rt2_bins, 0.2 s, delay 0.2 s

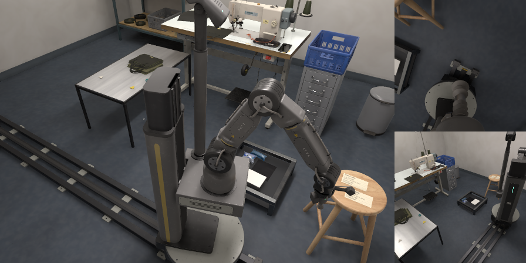R 471 -64 254, 15 8 -99, 34 -94 -3, 40. Base. Camera 159 -827 1191, -18 75 -64, 97 23 0

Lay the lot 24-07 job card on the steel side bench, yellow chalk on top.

0 128 128 128 128 128 128 0 143 120 153
